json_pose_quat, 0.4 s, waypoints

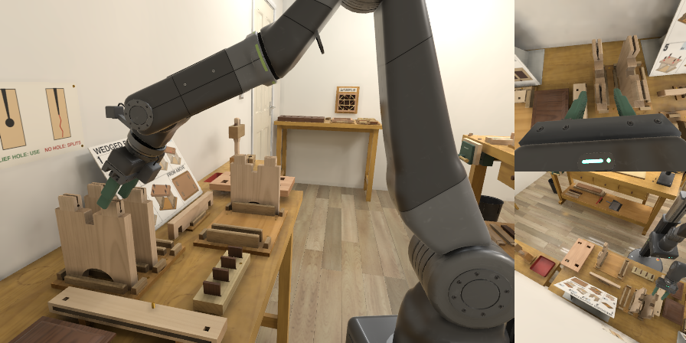R 628 -230 222, 56 -19 -81, -32 -95 0, 50. Base. Camera 387 377 441, -7 -96 -27, -100 7 1
{"arm": {"position": [0.628, -0.230, 0.222], "rotation": [0.050, 0.938, -0.154, 0.305], "gripper": 0.050}, "base": [0.000, 0.000, 0.000]}

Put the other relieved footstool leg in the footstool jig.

{"arm": {"position": [0.666, -0.243, 0.166], "rotation": [0.049, 0.937, -0.154, 0.309]}}
